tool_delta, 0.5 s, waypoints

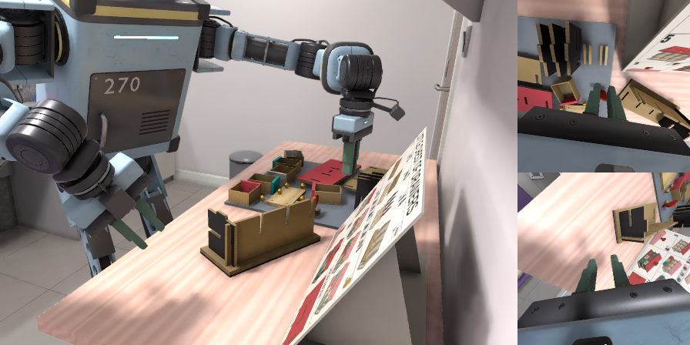R -165 301 561, 44 82 37, 62 -58 53, 26. L 210 281 848, 0 100 0, -57 0 -82, 13. Base. Camera 426, 1 33 94, 100 -3 0

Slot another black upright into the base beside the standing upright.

R500500499500500500500 L528428512501501492500 B500500500
